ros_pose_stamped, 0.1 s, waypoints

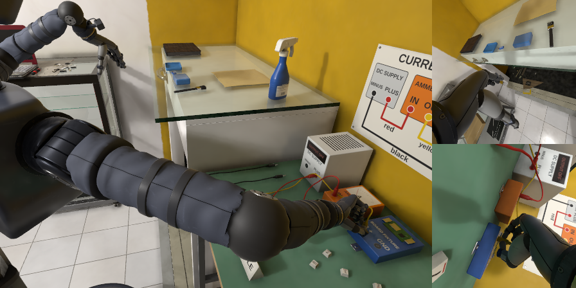R 476 -773 46, 19 -88 -43, 97 23 -3, 1, tips 19 33 107, 18 54 110, 7 45 62, -11 44 55, -22 42 51. L 538 206 338, 0 0 -100, -100 0 0, 96, tips 15 12 123, 21 -106 124, 4 -106 125, -13 -107 122, -28 -104 102. Camera -150 -615 599, 76 39 -52, 47 -88 2
right_pose: {position: {x: 0.4759, y: -0.7728, z: 0.0463}, orientation: {x: 0.520, y: 0.667, z: -0.341, w: 0.410}}
right_gripper: {position: 0.0013}
right_thumb: {thumb_x: 0.0186, thumb_y: 0.0334, thumb_z: 0.1073}
right_index: {index_x: 0.0185, index_y: 0.0543, index_z: 0.1098}
right_middle: {middle_x: 0.0068, middle_y: 0.0450, middle_z: 0.0623}
right_ring: {ring_x: -0.0105, ring_y: 0.0436, ring_z: 0.0554}
right_little: {little_x: -0.0222, little_y: 0.0424, little_z: 0.0507}
left_pose: {position: {x: 0.5384, y: 0.2061, z: 0.3385}, orientation: {x: 0.707, y: -0.707, z: 0.000, w: 0.000}}
left_gripper: {position: 0.0960}
left_thumb: {thumb_x: 0.0151, thumb_y: 0.0120, thumb_z: 0.1231}
left_index: {index_x: 0.0211, index_y: -0.1056, index_z: 0.1242}
left_middle: {middle_x: 0.0040, middle_y: -0.1062, middle_z: 0.1253}
left_ring: {ring_x: -0.0125, ring_y: -0.1069, ring_z: 0.1215}
left_little: {little_x: -0.0281, little_y: -0.1044, little_z: 0.1022}

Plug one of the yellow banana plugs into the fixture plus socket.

right_pose: {position: {x: 0.4745, y: -0.7726, z: 0.0471}, orientation: {x: 0.518, y: 0.671, z: -0.344, w: 0.404}}
right_gripper: {position: 0.0000}
right_thumb: {thumb_x: 0.0186, thumb_y: 0.0325, thumb_z: 0.1072}
right_index: {index_x: 0.0185, index_y: 0.0551, index_z: 0.1097}
right_middle: {middle_x: 0.0068, middle_y: 0.0451, middle_z: 0.0628}
right_ring: {ring_x: -0.0103, ring_y: 0.0434, ring_z: 0.0555}
right_little: {little_x: -0.0218, little_y: 0.0423, little_z: 0.0507}
left_pose: {position: {x: 0.5378, y: 0.2067, z: 0.3385}, orientation: {x: 0.707, y: -0.707, z: 0.000, w: 0.000}}
